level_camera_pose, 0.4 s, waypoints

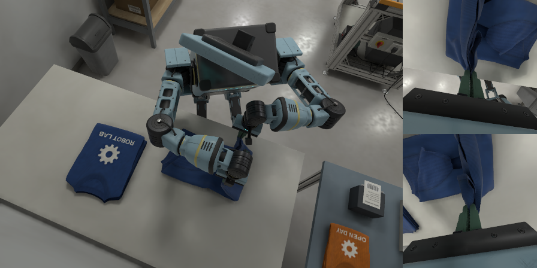R 137 950 237, -9 100 -1, 93 8 -35, 4. L 213 950 442, -7 100 3, -93 -7 36, 4. Base. Camera 1159, 3 91 42, 100 -4 0
R534737309491600499593508465004 L553738361493600503407493536004 B500500500

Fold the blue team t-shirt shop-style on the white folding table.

R534737309491600499593508465001 L553738361493600503407493536001 B462437501
